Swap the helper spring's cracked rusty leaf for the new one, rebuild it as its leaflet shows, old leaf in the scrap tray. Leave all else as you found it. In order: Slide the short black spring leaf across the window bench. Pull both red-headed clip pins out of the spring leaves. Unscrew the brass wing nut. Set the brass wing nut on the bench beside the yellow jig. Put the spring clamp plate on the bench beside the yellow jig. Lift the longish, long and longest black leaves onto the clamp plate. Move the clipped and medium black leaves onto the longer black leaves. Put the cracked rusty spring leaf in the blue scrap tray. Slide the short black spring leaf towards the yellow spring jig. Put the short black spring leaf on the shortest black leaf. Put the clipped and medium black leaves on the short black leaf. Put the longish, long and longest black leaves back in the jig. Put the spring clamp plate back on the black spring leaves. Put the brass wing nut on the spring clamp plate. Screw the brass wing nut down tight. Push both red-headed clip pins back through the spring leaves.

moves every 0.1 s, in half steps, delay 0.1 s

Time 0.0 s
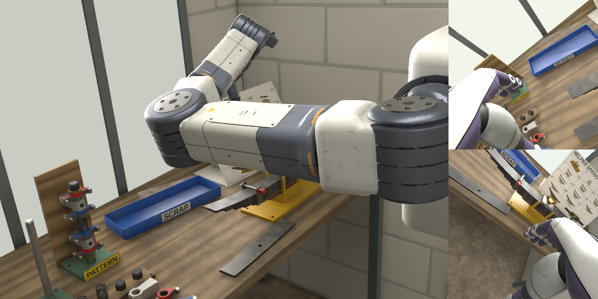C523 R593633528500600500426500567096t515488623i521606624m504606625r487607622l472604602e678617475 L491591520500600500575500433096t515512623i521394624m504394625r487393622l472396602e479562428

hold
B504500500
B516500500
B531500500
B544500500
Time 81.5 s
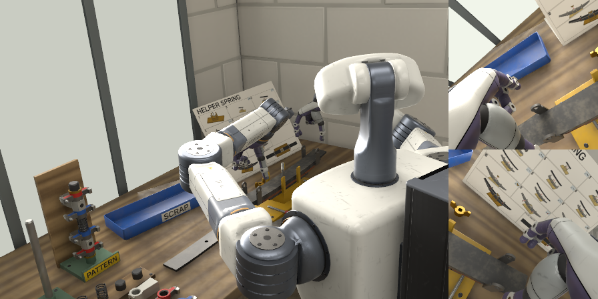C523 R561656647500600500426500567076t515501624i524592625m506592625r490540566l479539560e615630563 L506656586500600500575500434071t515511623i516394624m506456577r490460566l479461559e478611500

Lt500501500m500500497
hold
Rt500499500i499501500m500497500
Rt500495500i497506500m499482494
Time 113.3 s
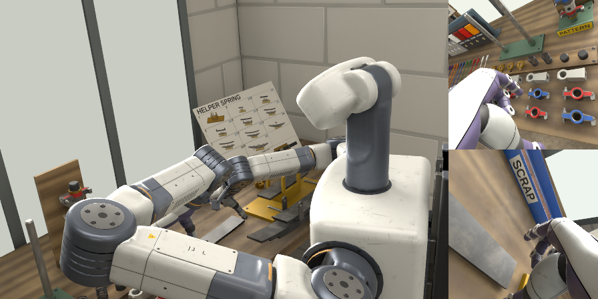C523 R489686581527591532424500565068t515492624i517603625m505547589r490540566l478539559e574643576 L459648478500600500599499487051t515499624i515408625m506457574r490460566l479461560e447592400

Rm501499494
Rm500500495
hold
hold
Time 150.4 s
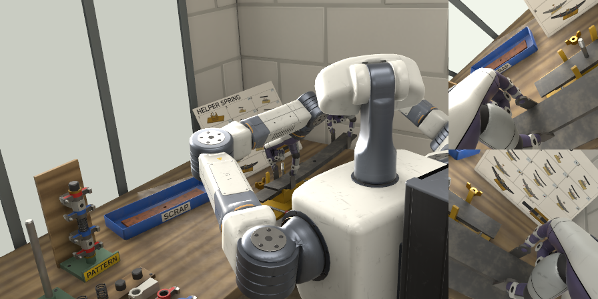C523 R582649635500600500426500567031t515516624i515579625m506545563r490543556l478542550e637633556 L527649573500600499575500434031t515486624i516422625m506456565r490458557l478459552e482605501

R439480519 L443482520t503460488i504538487e472496489
R444482522 L448484520t503459487i505539486r500500499e480498493
R451486523t506542486 L452488525e488500496
R452488525 L462492530t499457486i499541485m500499499l500499499e495502498
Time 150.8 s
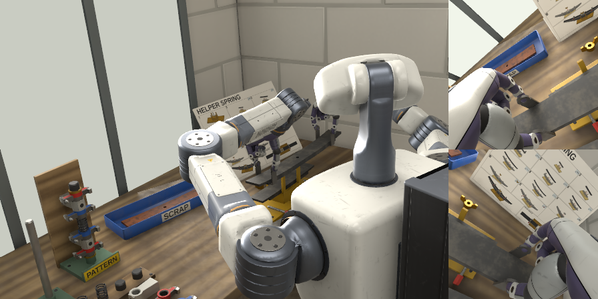C523 R570648640500600499426501567031t514516624i515579625m506545563r490543556l478542550e625630561 L514648578500600499576500435031t520486624i524422626m506456564r490457557l478459552e477605499

R454490524 L471492531e499502498
R460490520 L476492522e500502500
R477488513 L480490514t505458486r500499499e500502500
R487488505 L490490506
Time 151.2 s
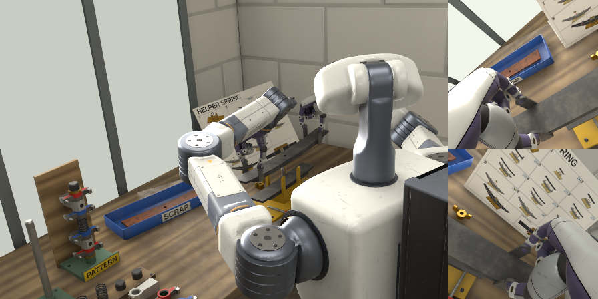C523 R562649646500600499425501567031t516516624i516579625m506545563r490543556l478542550e615627563 L507648585500600499575499434031t514485624i514422625m506455563r490457556l478458551e478606500

hold
L502488495
hold
hold
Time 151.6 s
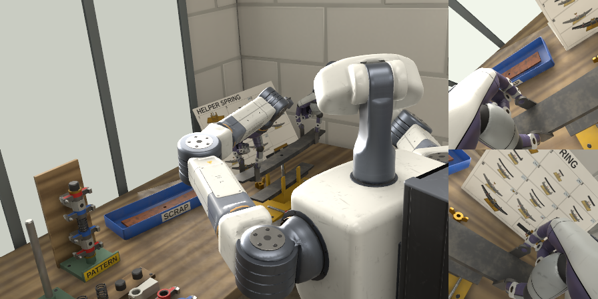C523 R561649647500600500425500567031t516516624i516579625m506545563r490543556l478542550e614627563 L506649586500600499575500434032t514485624i514422625m506455563r490457556l478458551e478606500

R500486494
L502490495
R502490493 L504492494
R503494492 L504496494503500501500
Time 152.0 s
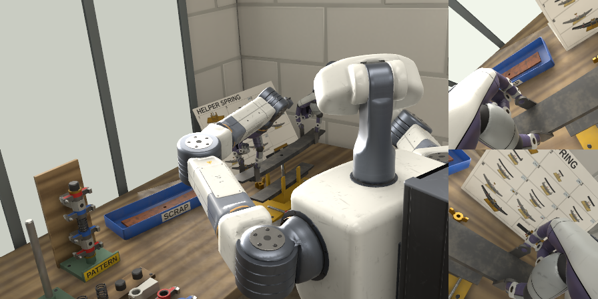C523 R561649647500600500425500566031t516516624i516579625m506545563r490543556l478542550e614627563 L506649586500600499575500434032t514485624i514422625m506455563r490457556l478458551e478607500

R503496492 L504498494
R502498493503500501500 L502500495
R502498493 L502500495
R502500493 L502500493
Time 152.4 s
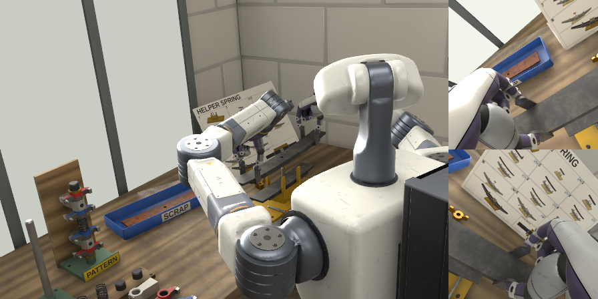C523 R561651647500600500425500566031t516516624i516579625m506545563r490543556l478542550e615629563 L506651586499600500575500434032t514485624i514422625m506455563r490457556l478458551e477608500

R502498493 L502500493
R502498493 L502500493
R502498493 L502500495e503500501
R502498493 L502500495
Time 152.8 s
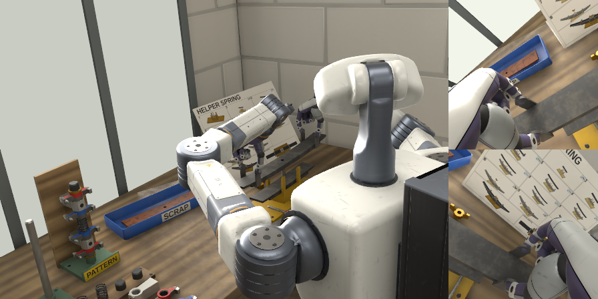C523 R561653647500600501425499566031t516516624i516579625m506545563r490543556l478542550e615630563 L507653586499600500575500434032t514485624i514422625m506455563r490457556l478458551e477609500

R500498494 L502500495
R500498494 L500500494
R500498494 L500500494
R500498494 L500500496
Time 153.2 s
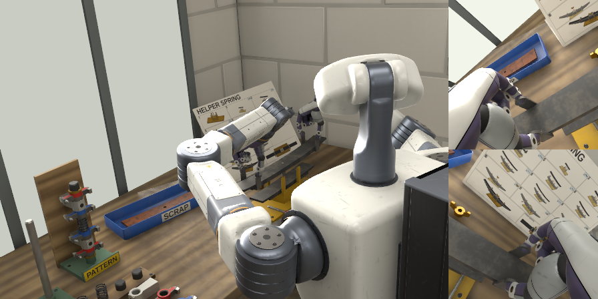C523 R561656647500600500425500566031t516516624i516579625m506545563r490543556l478542550e616631562 L506656586499600500575501434032t514485624i514422625m506455563r490457556l478458551e477610500

R502498493 L502500495
R502498493 L502500495
R500498494 L502500493
R500498494 L502500493
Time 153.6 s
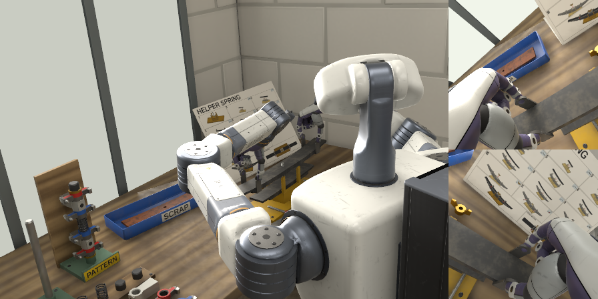C523 R562659647500600501425499566031t516516624i516579625m506545563r490543556l478542550e616633562 L507659586499600500575501433032t514485624i514422625m506455563r490457556l478458551e476612500

R500498494 L502500495
R502498493 L502500495e503500501
R500498496 L502500495e499500498
R500500494 L500500496
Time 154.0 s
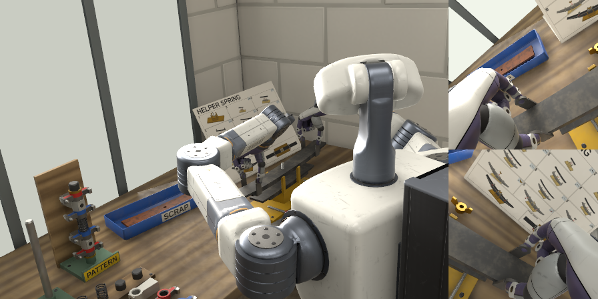C523 R562661647500600501425499566031t516516624i516579625m506545563r490543556l478542550e617634562 L507661586499600500575501434032t514485624i514422625m506455563r490457556l478458551e476613500

R500500494 L500500496
R500498494 L500500496
R500498494 L502500495
R502498493 L502500493
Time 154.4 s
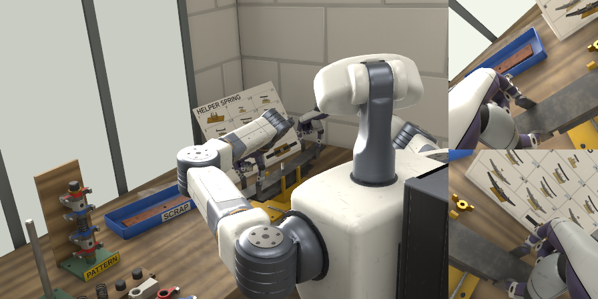C523 R561663647500600500425499566031t516516624i516579625m506545563r490543556l478542550e617635562 L507663586499600500575500434032t514485624i514422625m506455563r490457556l478458551e476614500

R502498493 L502500493
R500498494 L502500495
R500498494 L500500496
R500498494 L500500496
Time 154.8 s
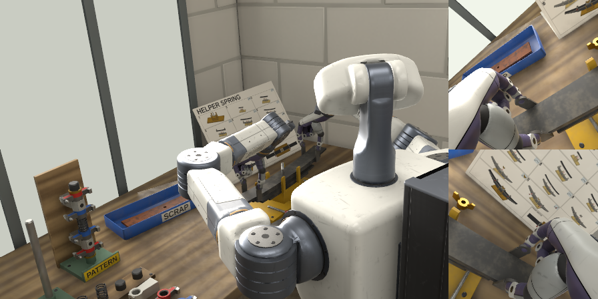C523 R561666647500600500425500566031t516516624i516579625m506545563r490543556l478542550e617636561 L507666586499600500575501434032t514485624i514422625m506455563r490457556l478458551e476616500

R500498494 L502500495e499500498
R500498494 L502498495e503498501
R500496494 L502498495
R500494494 L502496495
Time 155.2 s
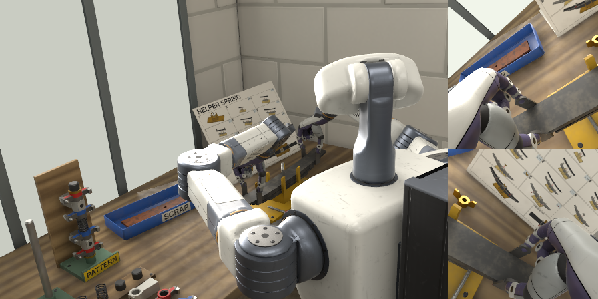C523 R561668647500600501425499566031t516516624i516579625m506545563r490543556l478542550e617637561 L507668586499600500575501434032t514485624i514422625m506455563r490457556l478458551e476616500

hold
hold
R500488496 L500490496
hold
hold
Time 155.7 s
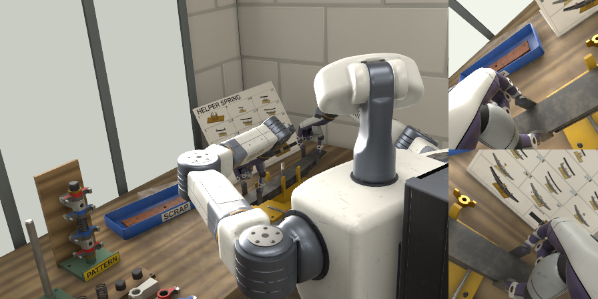C523 R561668647499600501425499566031t516516624i516579625m506545563r490543556l478542550e617638561 L507668586499600500575501434032t514485624i514422625m506455563r490457556l478458551e476617500

hold
hold
L500488496
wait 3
R500494496t504529493i503470493 L500498496t502471493i504528493
R500496496t501507499i500493499 L500500496t500493499i501507499
R500498494t500499500i500502500 L500500496t500501500i500498500
Rt500497500i500503500 L500502496500500500500t500503500i500497500
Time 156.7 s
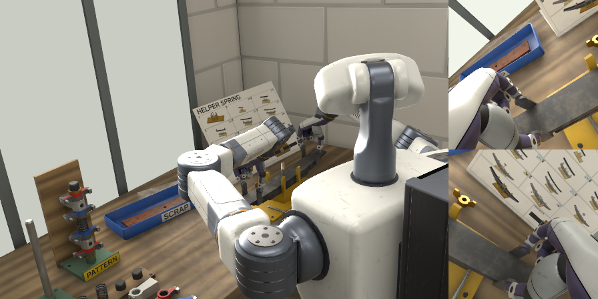C523 R562668647499600501425499566033t516514624i515580625m506545563r490543556l478542550e617638561 L507668585499600501575501434033t514486624i514421625m506455563r490457556l478458551e476617500

Rt500492499i500505500m500500501r500499501l500500501 Lt501507500i500495500m500500501r500501501l500500501
Rt500485499i500513500m500499505r500498504l500498504 Lt501514499i501487500m500501505r500502504l501502503
Rt500489500i500514500m500500506l501498506 Lt501510500i501486500m500502507l501503504
Rt500496500i500505500m500500506r500499506l500499503 L500500500t500504500i501495500m500502508r500502506l501501503
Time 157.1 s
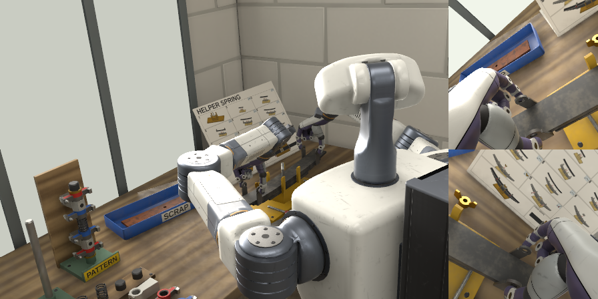C523 R561668646499600501425499566050t515503624i515591625m506544566r490541558l478541553e617638561 L507669585499600501575501434049t515497624i514410625m506455566r490458558l478459553e476617500

Ri500497500m500500506r500499505l501498503 Lt500499500i500502500m500500506r500500504l501502503
R503500501t500502500i500495500r500499504l501499503 Lt500498500i500504500m500500504r500500504l501500505
Rm500500503r500500502l501499503 L501498502r500500502l500500504
R501500502r500500502 Lr500500502
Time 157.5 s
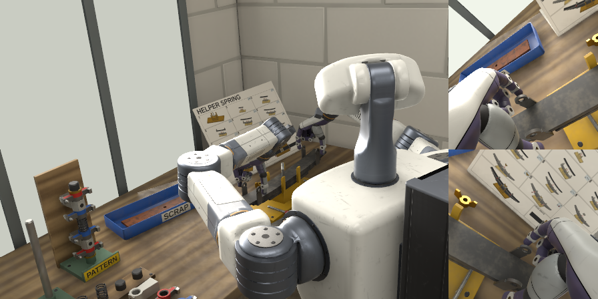C523 R562668647500600501425499566050t515502624i515591625m506544573r490540564l479539558e617638561 L507669585499600501575501434050t515498624i515409625m506457574r490459564l479461558e476617500

R501500502l500500501 L501500502t500499500r500500502l500500501
R501500504 L501500502
R501498502 Lr500501501
R499496503 L499498503
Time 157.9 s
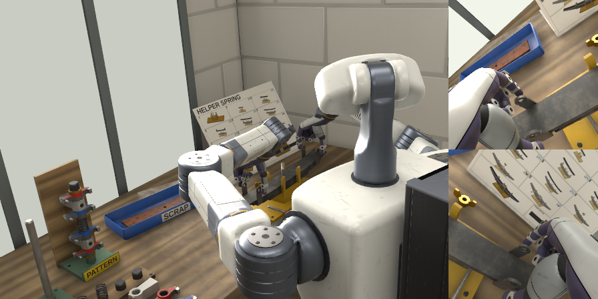C523 R562668647500600501425499567050t515502624i515591625m506544574r490540566l479539559e617638561 L507669585499600501575501434049t515497624i515409625m506457574r490459566l478461559e477617501

R499490503497500499500 L499494503497500499500
R498482501 L498486501
R502474499 L499478498
R513466499502500499500 L500468496
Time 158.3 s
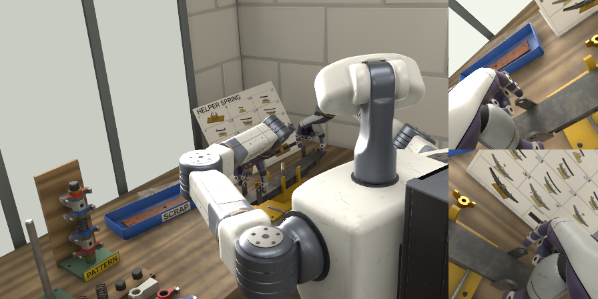C523 R562666647500600500425500567050t515502624i515591625m506544574r490540566l479539559e615635562 L507667586500600500575500434049t515497624i515409625m506457574r490460566l479461559e477616501

R530464499505500496500 L506464487
R556474500509500495500 L516468468499502503500
R577488498512500491500 L524478446496504506500
R593500496513500490500 L532492428494506507500e476482488
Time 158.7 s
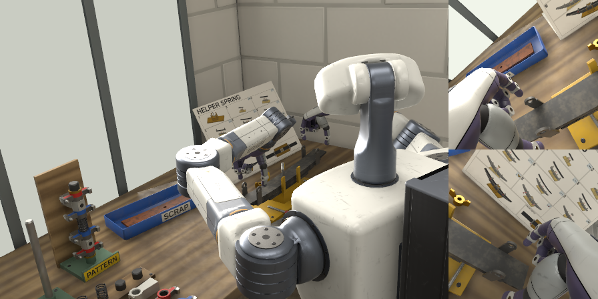C523 R570660647503600504425500567050t515502624i515591625m506544574r490540566l479539559e623635560 L508660581498600499574501433049t515497624i515409625m506457574r490460566l479461559e474612499

R601504495513500490500 L536502417495506508500e479484489
R602506497515500490500 L539506412495506508500e484488491
R597510496513500490500 L536510415492506507500
R587518498512500491500 L531522426492506507500
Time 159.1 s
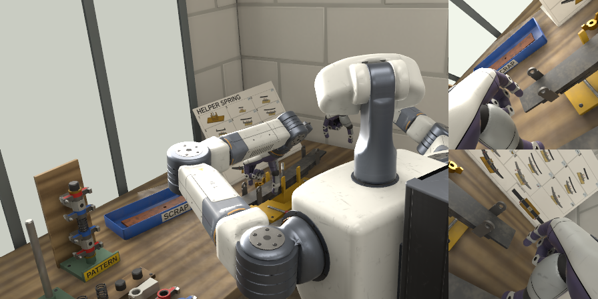C523 R591661647510598515425498566050t515502624i515591625m506544574r490540566l479539559e639636554 L516660564493600497571503430049t515497624i515409625m506457574r490460566l479461559e470610497

R573532500510500492500 L524538441493504505500
R545556500506500493500 L516560464497502503500
R522568500503500497500 L507566484498502501500
R506562500 L502558495
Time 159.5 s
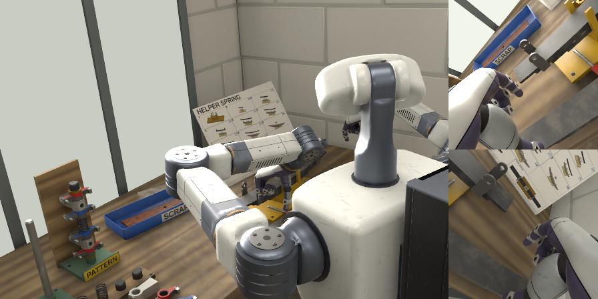C523 R604669647515597521425498566050t515502624i515591625m506544574r490540566l479539559e647639549 L520669553489599494569503428049t515497624i515409625m506457574r490460566l479461559e470616498

R500540500e506506493 L500538500e503514503
R499518498 L500518500
R500504500
hold
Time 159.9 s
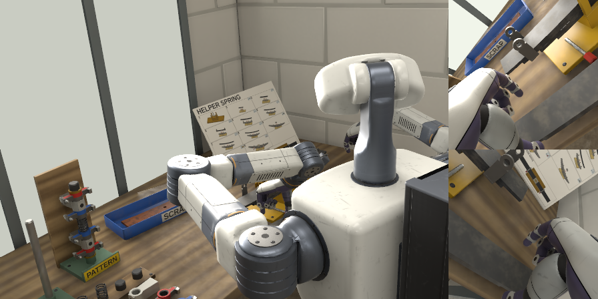C523 R604676647515597521425498566050t515502624i515591625m506544574r490540566l479539559e648640548 L520676553489599494569503427049t515497624i515409625m506457574r490460566l479461559e470617498

hold
R500500500
Lt500501501i501499501m500500502
Lt500505501i503494501m499498516
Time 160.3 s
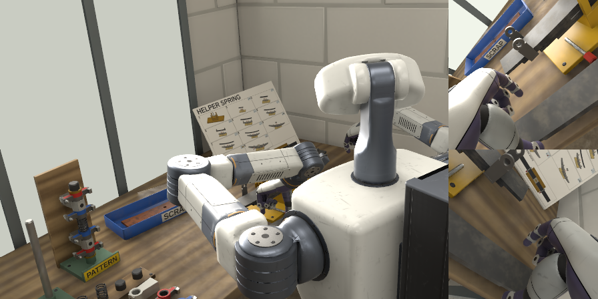C523 R604676647515597521425498566050t515502624i515591625m506544574r490540566l479539559e648640549 L520676553489599493569502427049t515497624i515409625m506457574r490460566l479461559e470618498

Lt500510500i506491500m498485536
Lt500512499i506490499m499453546
Lt500510498i506491498m501442532
Lm502459513
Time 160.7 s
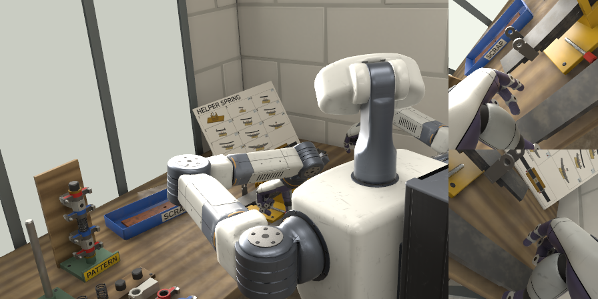C523 R604676647515597521425498566050t515502624i515591625m506544574r490540566l479539559e648640548 L520676553489599493569502427089t515510624i522397625m505415625r490460566l479461559e470617498

Lm502478500
Li500499500
hold
Lm500499500
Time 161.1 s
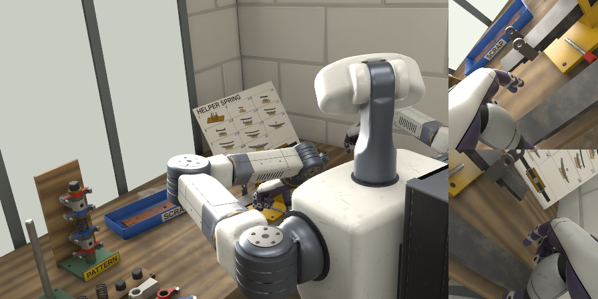C523 R604676647515597521425498566050t515502624i515591625m506544574r490540566l479539559e648640548 L520676553489599493569502427096t515512623i524394624m507394625r490460566l479461559e470617498

hold
Ri500501500m500500502
Rt500496501i502505501m499502516
Rt500490501i506508501m499516537
Rt500487499i506509500m500547546
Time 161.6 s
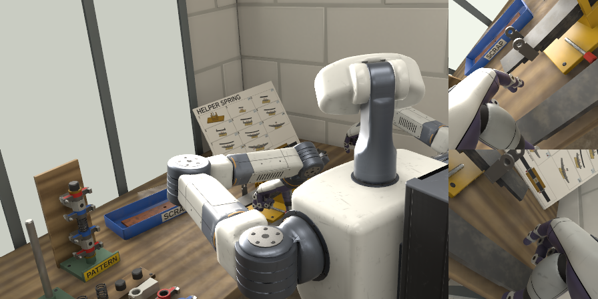C523 R604676647515597521425498566059t515498625i518597626m505546594r490540566l479539559e648640548 L520676553489599493569502427096t515512623i524394624m507394625r490460566l479461559e470617498

Rt500490498i506509498m501557532
Rm501541511
Rm501521500
hold
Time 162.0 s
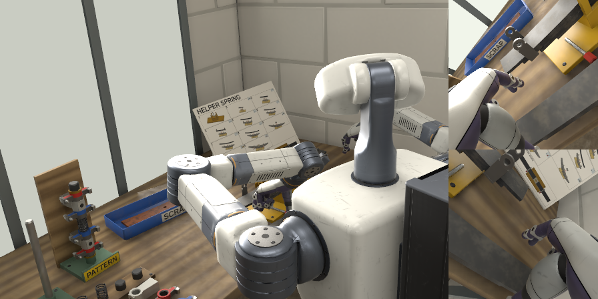C523 R604676647515597521425498566096t515488623i523602626m506602625r490540566l479539559e648640548 L520676553489599493569502427096t515512623i524394624m507394625r490460566l479461559e470617498

Rm500504500
hold
hold
hold
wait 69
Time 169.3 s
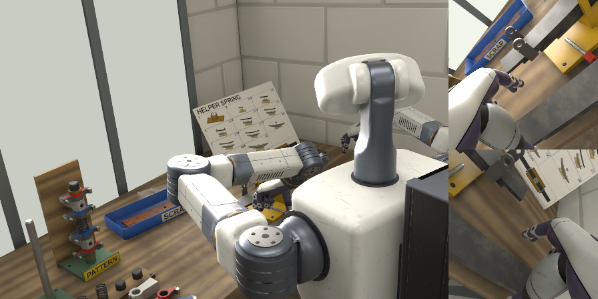C523 R604676647515597521425498566096t515488623i524604625m506607625r490540566l479539559e648640548 L520676553489599493569502427096t515512623i524394624m507394625r490460566l479461559e470617498

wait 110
R500508500t500504501i500498500m500497500 L500510500t500495501i500502501m500503500
R500520500t500517501i500488500m500487500 L500522500t500483501i500512501m500512500e501528502
R498538501500498500500t500517501e501506497 L502536499t500484501m500512500e500550500
R499550503i500492499m500488500e499516496 L502548499t500489500i500512500m500512500e503562497
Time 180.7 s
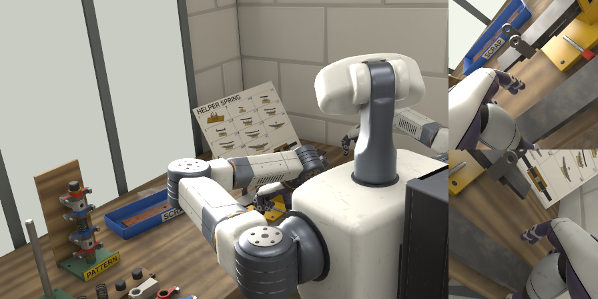C523 R604680647515597521425498566077t515502624i523593626m506596625r490540566l479539559e648641548 L521680553490599493569502427078t515498624i523405626m507404625r490460566l479461559e470623498

R501548502i500497499m500495500 L500550500500498500500i500504500m500505500e503562497
R500544500i500496500m500495500 L500544500i500505500m500505500
R498534501 L500534500
R500528500 L501528497
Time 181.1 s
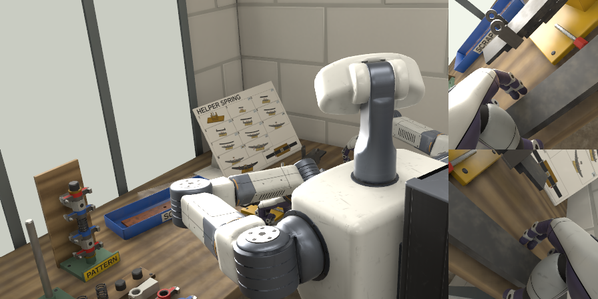C523 R604690647515597521425498566068t515505624i523588625m506589625r490540566l479539559e647644548 L520689553490599493569502428068t515495624i523411625m507411625r490460566l479461559e471632497

R500520500 L500520500
R500512500 L500512500e501520497
R500506500
hold
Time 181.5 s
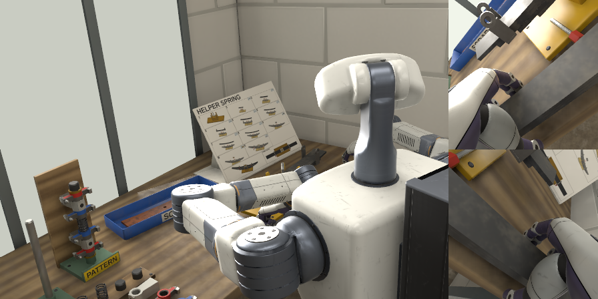C523 R604693647515597521425498566068t515505624i523588625m506588625r490540566l479539559e646646548 L521692553490599493569502428067t515495624i523412625m507411625r490460566l479461559e471636497

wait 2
Rt500506500i500495500m500495500 Lt500494500i500505500m500505500
hold
Rt500506500i500495500m500495500 Lt500495500i500505500m500505500
Rt500505500i500495500m500495500 Lt500495500i500505500m500505500
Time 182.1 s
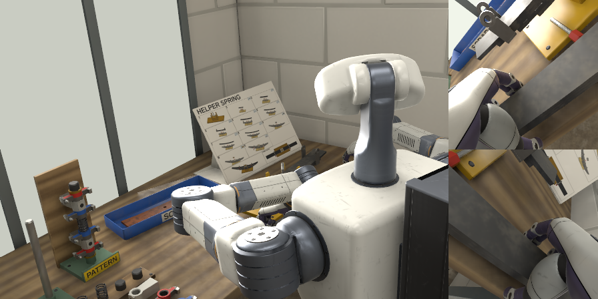C523 R604693647515597521425498566058t515510624i523583625m506584625r490540566l479539559e646646548 L521692553490599493569502428058t515490624i523416625m507416625r490460566l479461559e471636497

Rt500505500i500495500m500495500 Lt500496500i500505500m500505500
Ri500495500m500495500 Lt500496500i500505500m500505500
Rt500504500i500495500m500495500 Lt500496500i500505500m500505500
Rt500504500i500495500m500495500 Lt500496500i500505500m500505500
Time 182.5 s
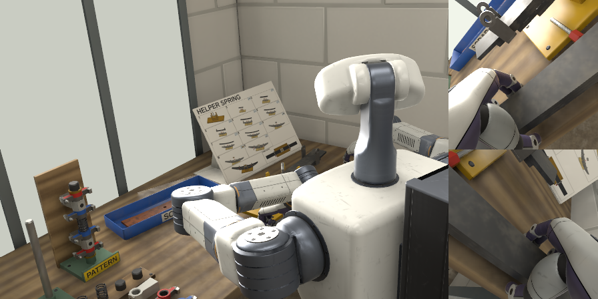C523 R604693647515597521425498566047t515515624i523577625m506578625r490540566l479539559e646646548 L521692553490599493569502428047t515485624i523422625m507422625r490460566l479461559e471636497

Ri500495500m500495500 Lt500496500i500505500m500505500
Rt500503500i500495500m500495500 Lt500496500i501500500m500505500
Rt499504500i500501500m500495500 Lt500496500i500499500m500505500
Rm500495500 Lt500501500m500505500
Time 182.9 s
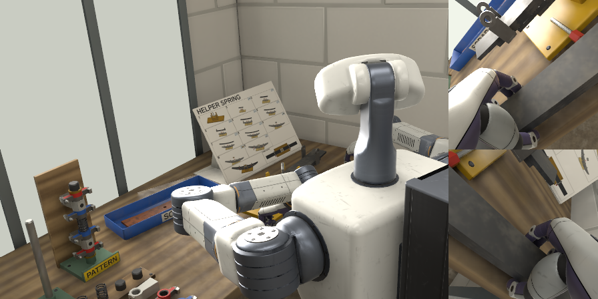C523 R604693647515597521425498566038t515519624i523572625m506571625r490540566l479539559e646646548 L520692553490599493569502428039t515481624i524425626m506428625r490460566l479461559e471636497

Rt500499500m500495500 Lm500505500
Rt501514498i499491499m500494498r500500499 Lt500493499i500504499m500503499
Rt503530491i499482496m500487494r500500497l501501498 Lt502476494i499512498m499510496r500499498l500500498
Rt504541483i498478493m499482491 Lt504462487i498519496m499516493r500500497l501500497
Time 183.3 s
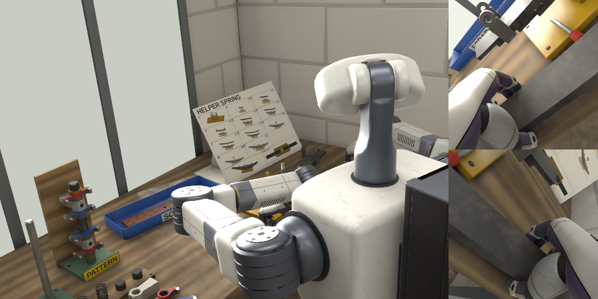C523 R604693647515597521425498566032t515523624i523571625m506568625r490540565l479539559e646646548 L520692553490599493569502428035t515479624i524426625m506432625r490460566l479461559e471636497

Rt504537484i498480494r500500497l501500497 L500498500t504460484i498521495m499518492r500500497
Rt503537484i498479494m499485494r500500497l500500498 Lt504460484i498522494m499517493r500500497l501499497
Ri498480495l500500498
Rm500487495r500500497l500500498 Lt504460483i498520494r500500497l500500498
